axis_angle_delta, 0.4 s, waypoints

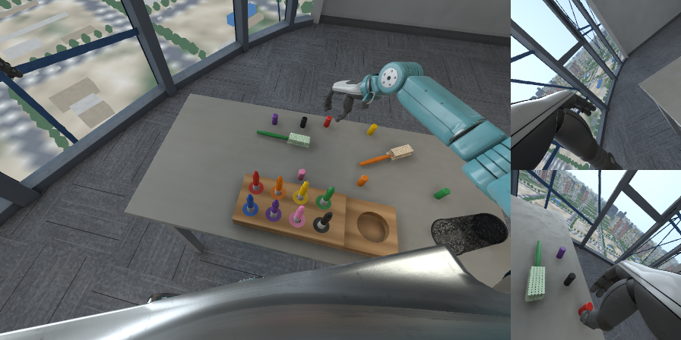R 597 -347 86, 0 10 -99, 95 31 3, 37, tips 15 21 124, 21 72 126, 4 73 126. L 560 410 308, 14 -3 -99, -98 17 -14, 96, tips 15 12 123, 21 -106 124, 4 -106 125. Base. Head -10 60. Camera 128 -12 616, 50 -9 -86, -18 -98 0

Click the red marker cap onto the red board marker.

right position: 2.1 -0.8 -1.4; rotation: -0.83 -0.50 -0.26 6.0; thumb: 0.0 0.0 0.0; index: 0.0 0.0 0.0; middle: 0.0 0.0 0.0
left position: 0.1 0.0 0.0; rotation: 0.31 0.66 0.68 0.8
base: 0.0 0.0 0.0
